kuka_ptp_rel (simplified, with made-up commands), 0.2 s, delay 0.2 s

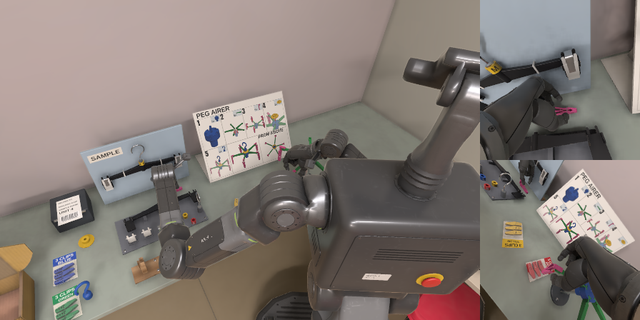R joints 36 0 -53 103 22 -85 11, 396 128 952, 6 1 -100, 62 78 4, 19, tips 15 23 124, 15 71 126, 7 44 74, -10 40 66, -22 39 60. L joints -8 43 23 86 41 -55 31, 405 589 849, 22 -22 -95, -72 -70 0, 17, tips 15 -25 124, 15 -69 125, 6 -44 74, -10 -40 66, -21 -39 60. Torso joints 370. Base. Camera -364 306 1709, 73 2 -68, 4 -100 1

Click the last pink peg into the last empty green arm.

R: GRIP(19.7)
L: PTP_REL {A1 0.58, A2 -0.62, A3 -0.80, A4 -1.22, A5 -0.45, A6 1.11, A7 -0.41}
L: GRIP(16.7)
